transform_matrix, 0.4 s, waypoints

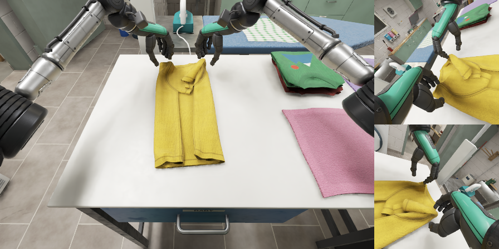R 696 -67 968, 3 10 -99, 71 70 9, 37, tips 14 21 124, 21 73 125, 4 73 125, -13 74 122, -28 76 110. L 697 82 965, 3 -10 -99, -69 72 -10, 36, tips 15 -21 124, 21 -73 125, 4 -73 125, -12 -73 122, -28 -75 110. Base. Head 0 42. Camera 142 0 1281, 64 0 -76, 0 -100 0
right matrix: -0.701 0.712 0.030 0.696 0.711 0.696 0.102 -0.067 0.052 0.093 -0.994 0.968; gripper: 0.037; thumb: 0.014 0.021 0.124; index: 0.021 0.073 0.125; middle: 0.004 0.073 0.125; ring: -0.013 0.074 0.122; little: -0.028 0.076 0.110
left matrix: -0.721 -0.692 0.032 0.697 -0.691 0.715 -0.104 0.082 0.049 -0.097 -0.994 0.965; gripper: 0.036; thumb: 0.015 -0.021 0.124; index: 0.021 -0.073 0.125; middle: 0.004 -0.073 0.125; ring: -0.012 -0.073 0.122; little: -0.028 -0.075 0.110
base: 0.000 0.000 0.000
head: -0.002 0.734

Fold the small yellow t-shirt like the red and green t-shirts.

right matrix: -0.700 0.713 0.020 0.656 0.712 0.696 0.089 -0.095 0.050 0.077 -0.996 1.005; gripper: 0.041; thumb: 0.015 0.019 0.124; index: 0.021 0.076 0.125; middle: 0.004 0.076 0.125; ring: -0.013 0.076 0.122; little: -0.028 0.078 0.110
left matrix: -0.720 -0.694 0.019 0.651 -0.693 0.716 -0.089 0.105 0.048 -0.078 -0.996 1.003; gripper: 0.041; thumb: 0.015 -0.018 0.124; index: 0.021 -0.074 0.125; middle: 0.004 -0.075 0.125; ring: -0.012 -0.075 0.122; little: -0.028 -0.078 0.110
